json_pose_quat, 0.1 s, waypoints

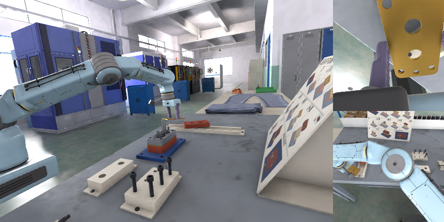R 626 -384 48, -2 -7 -100, -46 -88 7, 58. Camera -171 -785 237, 87 46 -18, 45 -89 -8
{"arm": {"position": [0.626, -0.384, 0.048], "rotation": [0.038, 0.971, -0.237, -0.001], "gripper": 0.058}}

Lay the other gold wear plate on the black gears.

{"arm": {"position": [0.568, -0.403, 0.128], "rotation": [0.029, 0.984, -0.174, 0.021], "gripper": 0.048}}
